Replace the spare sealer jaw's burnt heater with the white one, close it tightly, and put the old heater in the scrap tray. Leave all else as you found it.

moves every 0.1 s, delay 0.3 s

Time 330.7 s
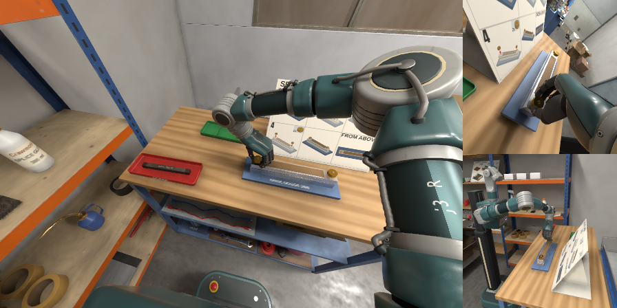C548 R524610340500600500596500473020t518530624i522565625m504565625r487561621l472563609e560528301

hold
R499499499500500500500
hold
hold
hold
R499500499500500500500
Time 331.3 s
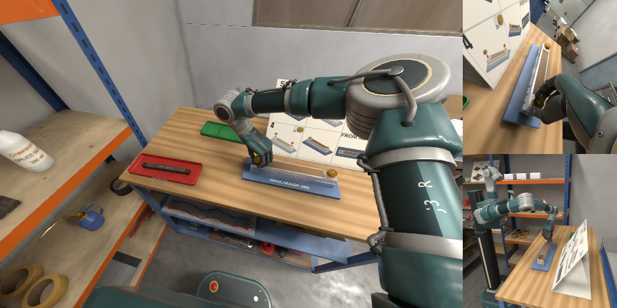C548 R524610340500600500591500460020t517529624i522565625m504565625r487561621l472563609e559531302

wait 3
R499499498500498500500t499514496i499492498m501495498
R499499498500496500500t500504499i500498499m500499499
R499499498500491500500t500499500i500501500m500501500r500501500l500501500
R499499498500484500500t500499500i500501500m500502500r500502500l500502500
R499500498501469500500t499498500i500502500m500502500r500503500l500503500
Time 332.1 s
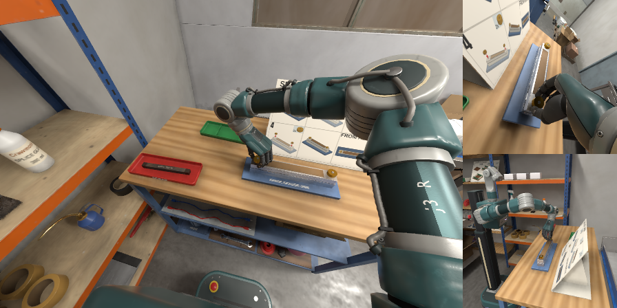C548 R524610341500600500592500460020t517529624i522565625m504565625r487561621l472563609e559531302

R499500499501453499500t499498500i500502500m500503500r500503500l500503500e513484491
R499499499500444499500t498494500i500506500m500506500r500508500l500508500
R499499499500442499500t498493500i499507500m500506500r500511500l500511500e532493487
R499500499500443500500t498495500l500509500
R499500499500443500500i499501500
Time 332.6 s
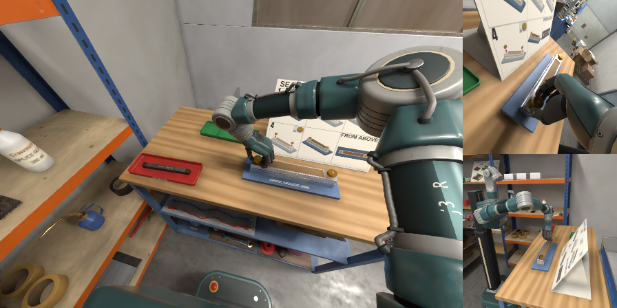C548 R524610340499600500600501500027t517526624i522568625m504568625r487563621l473566609e562527300

R498499498500442500500
R498499498500442500500i500499500e547499472
R499500498500443500500
R499500499501444501500e540502470
R499500499501449501500
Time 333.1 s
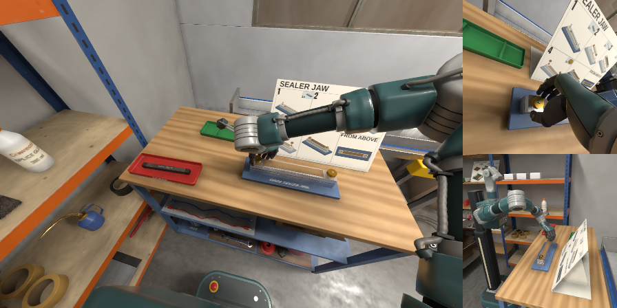C548 R523610340500600499553500585038t515520624i521574625m504573625r487574621l473576609e580524292

R499499499500454501500
R499499500500460500500
R500499501500466501500
R500499501500471501500e507505495
R500499501500473500500e514524497
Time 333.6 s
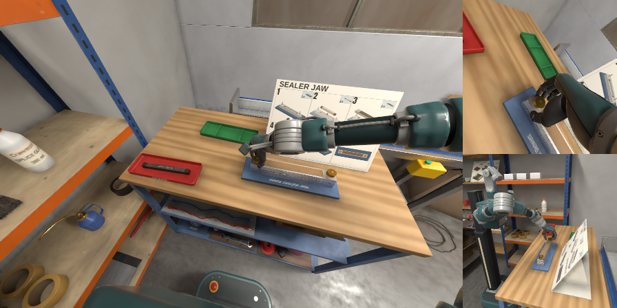C548 R523611340501600499464501593038t515520624i521573625m504573625r487574621l473576609e597525280

R499499500500472500500e519543499
R500500499500468500500e519557501
R500500499501463500500e512559504
R500500500501460500500e501556510
R500500500500454500500
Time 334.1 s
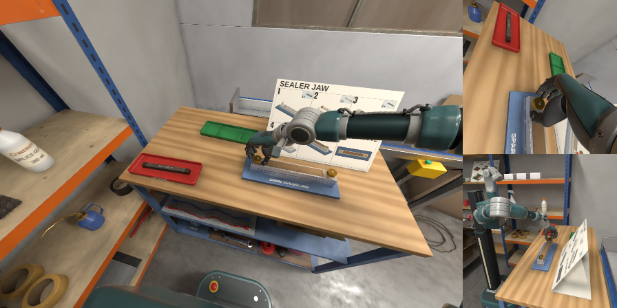C548 R523610340500600499419500558038t515520624i521574625m504573625r487574621l473576609e604537277

R500500500500447499500
R499500500500442499500
R498499501500441499500e459509534
R499499501500442499500e454500535
R499499501500442499500e452493531
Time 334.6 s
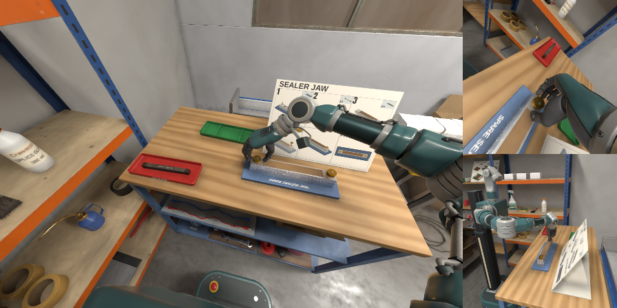C548 R524610340500600500401500483038t515520624i521574625m504574625r487574621l473576609e597556287

R499500500500442499500
R499499501501442498500e453492524
R499500500501442498500e457482518
R499498501501443498500e463478513
R500499500501451497500
